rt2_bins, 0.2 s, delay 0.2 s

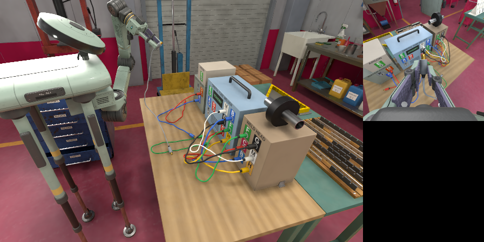R 474 -52 1320, 46 -64 -62, -81 -59 0, 17. Base. Camera 76 -961 1549, 42 70 -57, 86 -52 0

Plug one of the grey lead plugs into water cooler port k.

0 128 128 128 128 128 128 255 135 149 128
